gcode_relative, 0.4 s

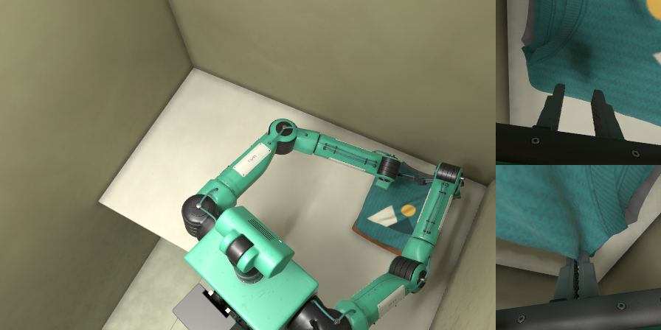R 820 -232 78, 26 -14 -95, 64 77 6, 3. L 688 -34 122, 27 7 -96, -93 -24 -28, 32. Base. Camera -40 -313 1792, 23 39 -89, 69 -71 -13

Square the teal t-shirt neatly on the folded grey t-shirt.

T1 G91 G1 X-0.7 Y-1.3 Z-2.5 A-0.4 B0.1 C0.1 S1.5
